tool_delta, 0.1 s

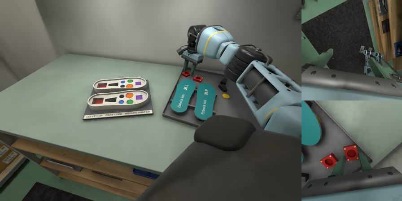R 223 401 666, 0 100 -1, -58 0 81, 41. L -515 104 -225, 0 100 0, 75 0 66, 110. Base. Head -41 44. Camera 424, 0 69 72, 100 0 0

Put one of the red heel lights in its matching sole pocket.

R500500500500500500490 L500500500 B500500500
